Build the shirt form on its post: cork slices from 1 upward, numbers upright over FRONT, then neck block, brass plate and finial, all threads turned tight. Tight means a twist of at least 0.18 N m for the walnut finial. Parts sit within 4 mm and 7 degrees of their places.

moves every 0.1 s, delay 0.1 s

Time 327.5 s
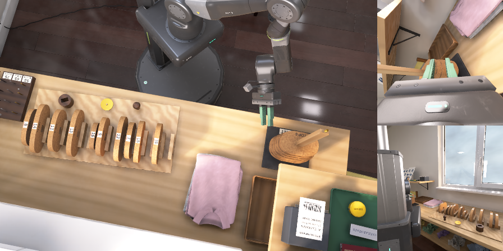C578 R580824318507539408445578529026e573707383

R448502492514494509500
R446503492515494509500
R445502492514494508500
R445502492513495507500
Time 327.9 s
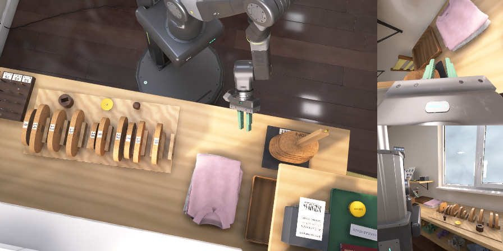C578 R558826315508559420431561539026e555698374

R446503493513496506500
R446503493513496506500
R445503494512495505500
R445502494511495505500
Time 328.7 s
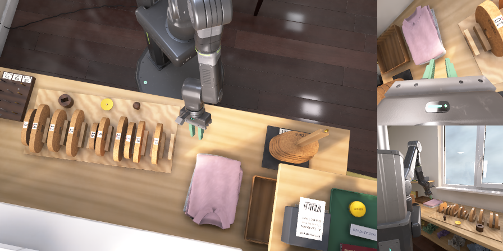C578 R511828308507585448416533543026e515689365

R444504500510493505500
R444503500511492505500
R444502501512492505500
R444502502511491505500
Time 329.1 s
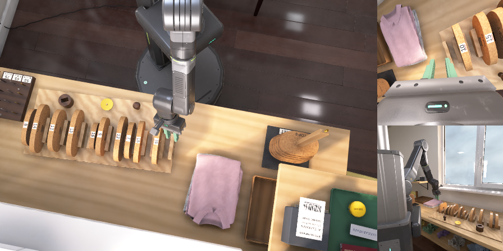C578 R483829307506593465409520537026e496690362

R445502503512490505500
R446502504513490505500
R449502505513489505500
R452503506513489505500
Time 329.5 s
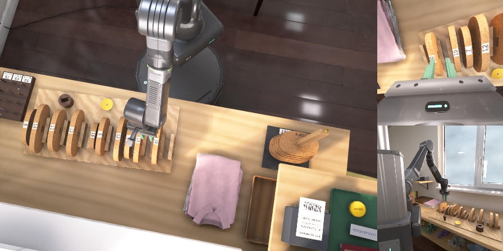C578 R459830309504599483404508525026e483695359

R460506505512491504500
R471509504509494503500
R484511503505497502500
R495511501502499501500
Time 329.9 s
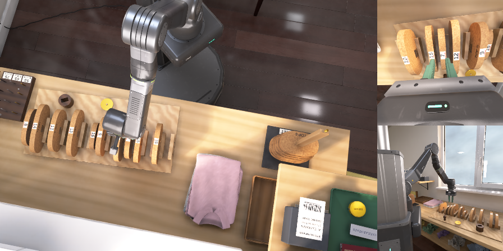C578 R444833310501600498401501514026e477699355

R500508501
hold
hold
hold
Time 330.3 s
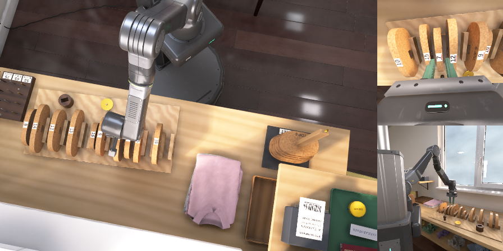C578 R443836311500600500401500514026e476702353

R501499500
hold
R503499500
hold
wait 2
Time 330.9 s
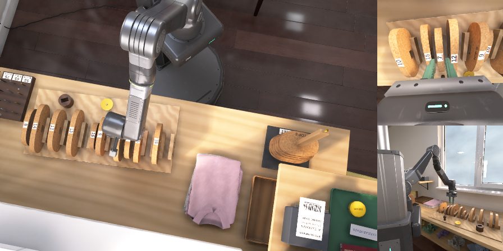C578 R444836310500600500401500514026e476702353

R501503501
R501508502
R501513502
R500516501
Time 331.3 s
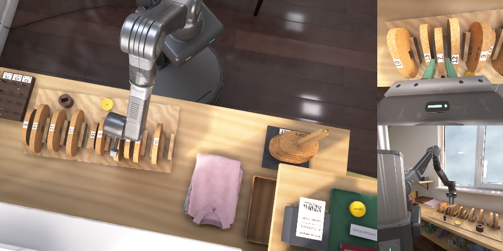C578 R444839311500600500401500514026e476703352

R500518500
R501519501
R501516501
R500511501
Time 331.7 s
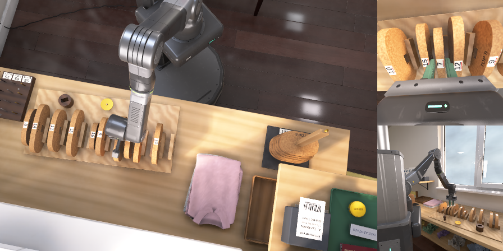C578 R444848310500600500401500514026e474709347

R500505501
hold
hold
R501499501500500500474
hold
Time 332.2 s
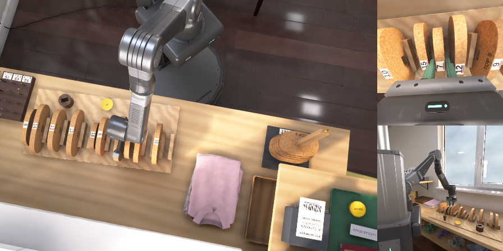C578 R444849310500600500401500514026e474710346

hold
hold
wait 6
R500499502
hold
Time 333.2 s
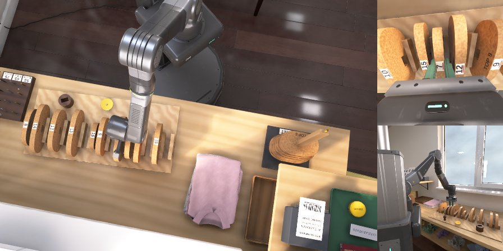C578 R444849310500600500401500514020e474710346

hold
hold
R500493500
R500485500
R500472501
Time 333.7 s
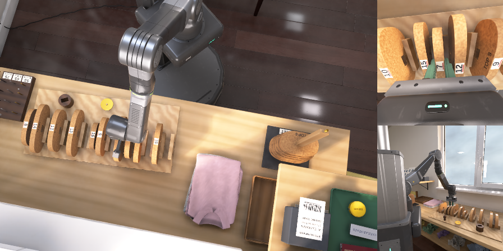C578 R444848311500600500401500514020e474710347

R501460502
R502452501499501500500
R504452501497502500500
R512460501491505499500
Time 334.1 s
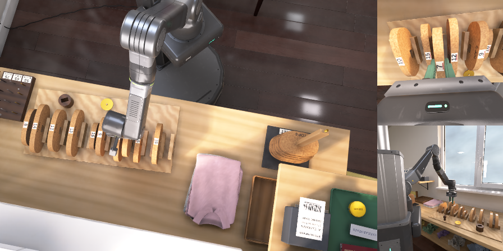C578 R444833311500600500401500514020e477700355

R520468502486508498500
R527470504484509498500
R532469505483509498500
R537467505483508497500
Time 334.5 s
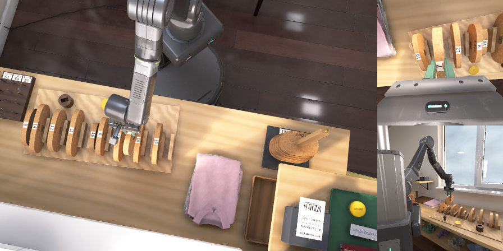C578 R452818311501598482403505524020e484687369

R540466505483507497500
R542466505483506496500
R543466506482506496500
R544466506482505496500
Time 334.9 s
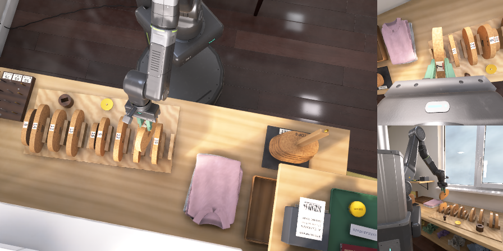C578 R469803313501590457407517532020e494676388

R546466505482504495500
R547466504482502494500
R548467504482501493500
R550467504483501492500
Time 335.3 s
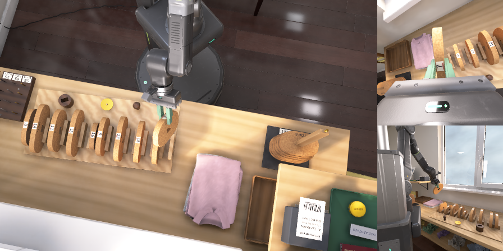C578 R488789315504575434411532531020e502670408

R551467503484500491500
R552468502485500490500
R553469502485499490500
R554470502486498489500
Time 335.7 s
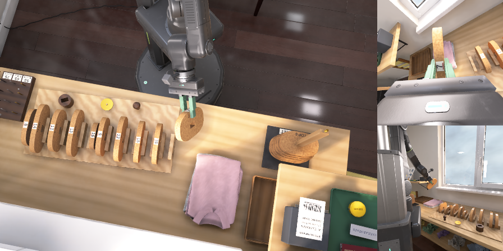C578 R508776317510556418416549523020e503669422

R554471501487498488500
R554472500489499488500
R555474500490499487500
R555476499491500487500
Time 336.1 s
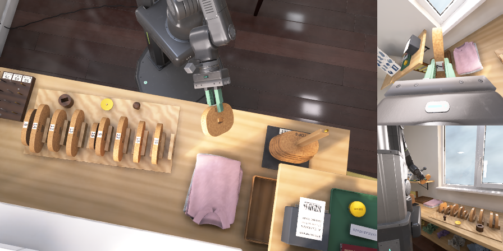C578 R531764318519537409426566512020e502668427

R555478498491501487500
R555479497492502487500
R555481496493503486500
R554483495494504486500
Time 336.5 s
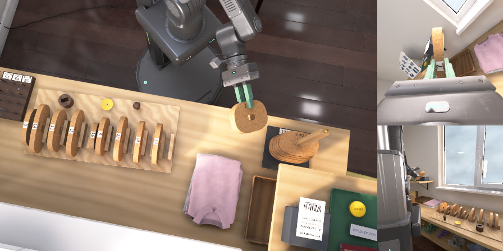C578 R554754317522521405441580504020e507669422

R553485495494506486500
R553487494495508486500
R552490493495509486500
R550493493495509485500
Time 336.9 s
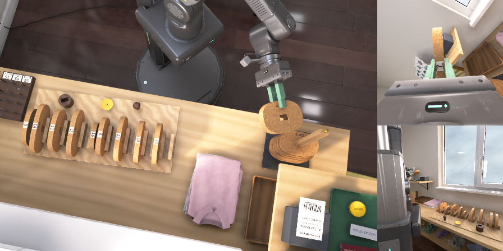C578 R577748315516509402459591502020e521671413

R548495493496510485500
R544497493496512486500
R540500492497512486500
R536504492497512486500
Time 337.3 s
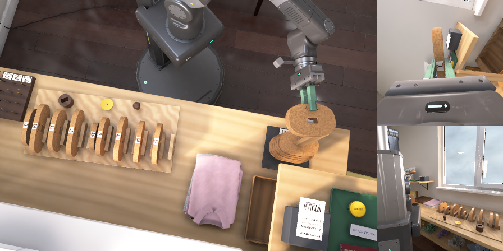C578 R598746312500501400480598501020e541678406

R531507493497512487500
R525513495498510491500
R519516497500507495500
R509515498
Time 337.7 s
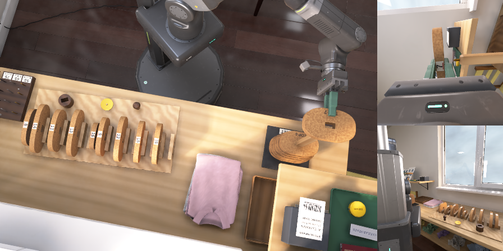C578 R613749308483500402498600500020e559688400

R502511499
R498506500
hold
hold
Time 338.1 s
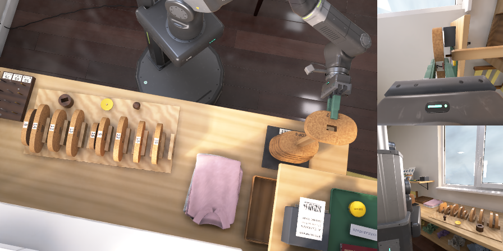C578 R616755308480500402500600500020e563692398

hold
hold
hold
R497498500
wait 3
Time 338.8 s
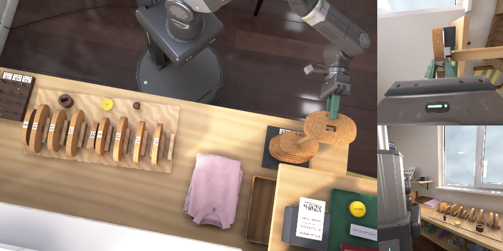C578 R615755308480500402500600500020e563692398

R499505500
R499510500
R499512500
R498512500
R498511500
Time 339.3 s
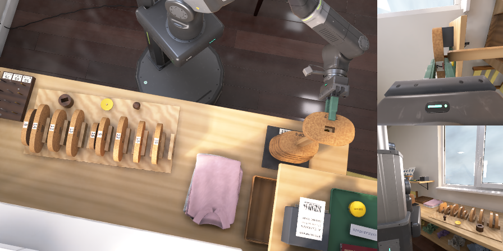C578 R615758308480500402500600500020e565694397

R498510500
R499513500
R499518501
R499528501
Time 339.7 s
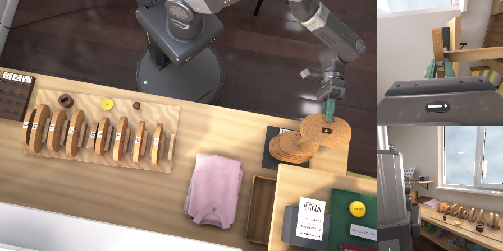C578 R615764307480500402500600500020e568696395

R499538500
R499546500
R499550501
R498551501
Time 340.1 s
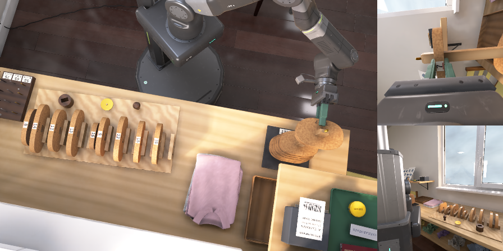C578 R615780307480500402500600500020e575705392

R498551500
R499551500
R499549501
R499540501
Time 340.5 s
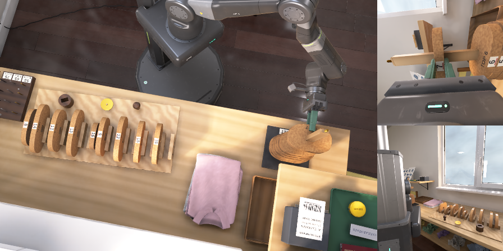C578 R615803307480500402500600500020e586720387

R498531501
R498521500
R499513500500500500510
R499505500500501500506
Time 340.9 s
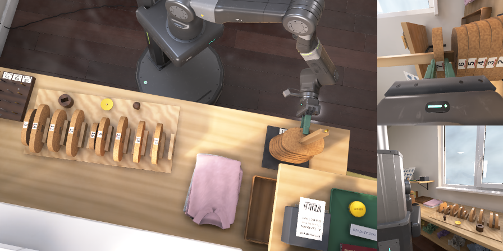C578 R615817308480500402500600500020e591731385

hold
hold
hold
hold
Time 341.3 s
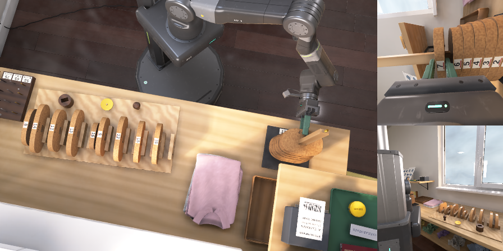C578 R615819308479500402500600500026e592733385

R499500502
R499501505
R500501509
R501500512
R502500517
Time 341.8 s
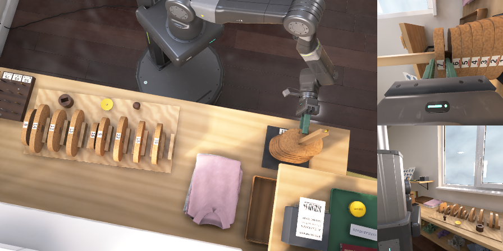C578 R616819309479500402500600500026e593733386

R501500520500499501500
R491499521502498504500
R479499518504498507500
R473499512506496510500
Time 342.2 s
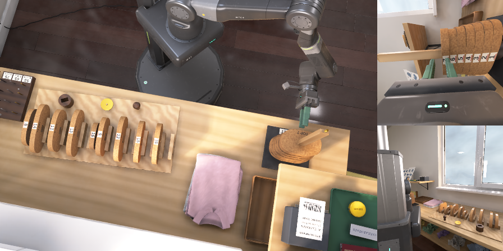C578 R615820318481501402497600501026e594731390

R472500506508494513500
R469500502510493514500
R466500501511493514500
R463500500511494514500
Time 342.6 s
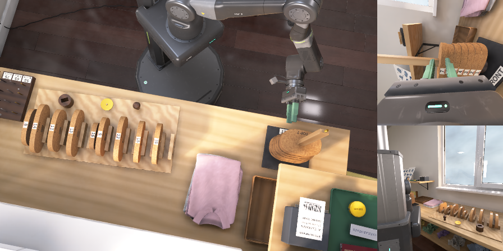C578 R603820321488509401478597512026e589723391

R461501499512494514500
R458501498512495513500
R454501498513495512500
R450501498513495512500
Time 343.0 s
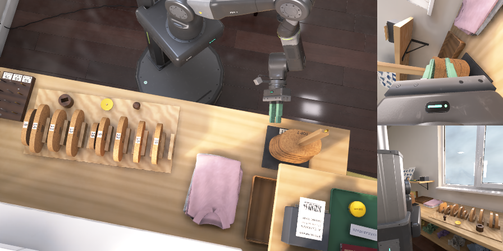C578 R587820320494525403457587525026e580712387

R447500498514496512500
R446500497514497510500
R444500497514498509500
R444501498513499508500
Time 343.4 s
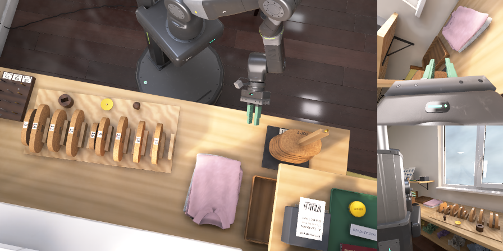C578 R565821319495543410441572538026e566702381

R444501498512500507500
R444500498512501505500
R444500499511502504500
R444500499510502503500
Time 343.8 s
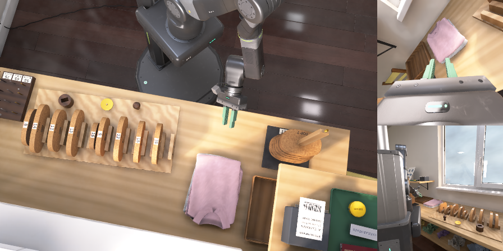C578 R541822318490558419434557549026e548693375

R445500499510502502500
R444499499510503501500
R444499499509503501500
R445499499508503500500
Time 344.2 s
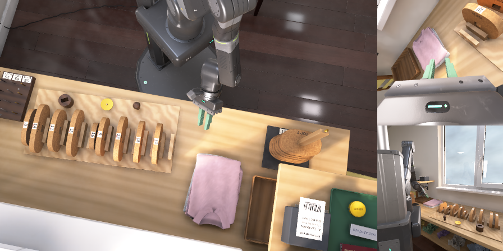C578 R513822317486571431434546560026e524686371

R445500500507503500500
R445499500506503500500
R445500500506502500500
R445500500505502500500
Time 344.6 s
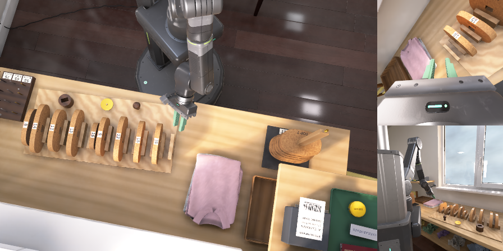C578 R492822316484577438437540566026e510684371

R446500500505501500500
R446499500505500500500
R445500501504500500500
R446501502504500500500
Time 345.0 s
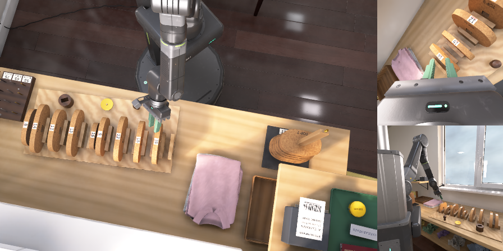C578 R469821316484582445437535570026e494684372

R447501502504498500500
R446500502504497500500
R446501503504497500500
R447501503504495501500
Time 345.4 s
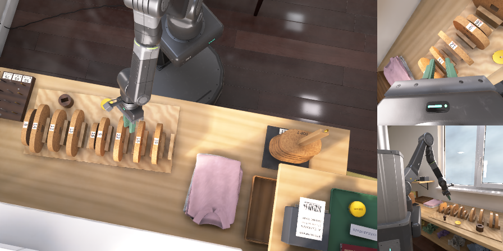C578 R445822316486585449436531570026e479686373

R447501503503494502500
R446501503503494502500
R447501503504493502500
R447501503504492502500
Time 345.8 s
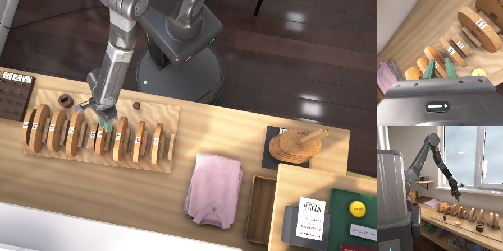C578 R418822317489588453429526565026e462691374

R447502504504491502500
R447502504504490502500
R447502504504490503500
R447502505505490503500
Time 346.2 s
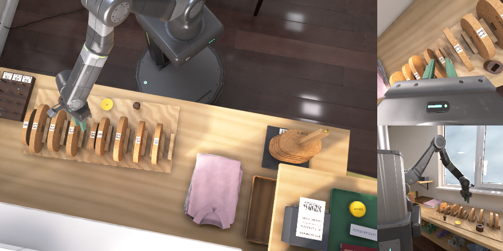C578 R398823318493590457420521557026e452697374

R448503506505489503500
R448504506505488503500
R447505506506487504500
R447506506506487504500
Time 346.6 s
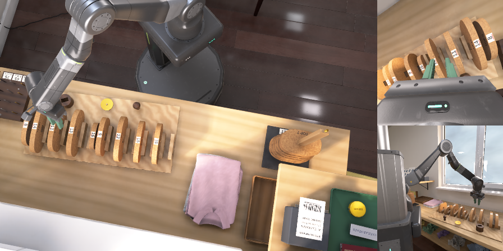C578 R374825320496593463411514544026e438707374

R448507507506487504500
R449509507507485504500
R451511507508485504500
R459515505506489504500
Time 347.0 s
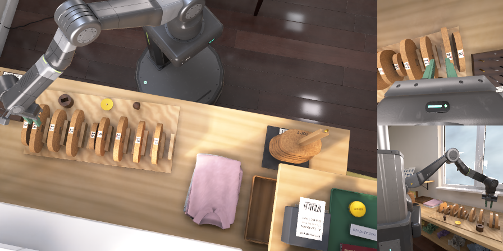C578 R351828323499596472403506524026e425724372

R469516503503494504500
R483515500
R495513498
R501507498
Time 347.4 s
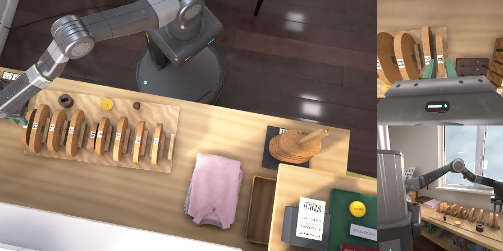C578 R337835325498597478401501514026e418740371

hold
R501499500
hold
R501500500
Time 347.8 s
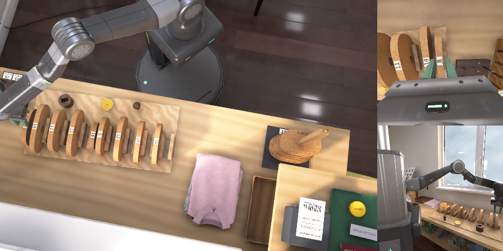C578 R337837324497597477401500514026e417741370

R502504499
R503509499
R502515499
R501518500
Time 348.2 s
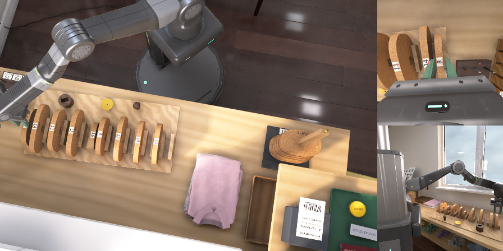C578 R337839324497597477401500514026e417743370

R501518500
R502513500
R502507500
hold
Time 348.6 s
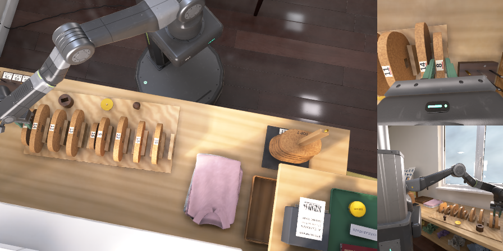C578 R337847324497597478401500514026e416747369

hold
R501499500501500500474
hold
hold
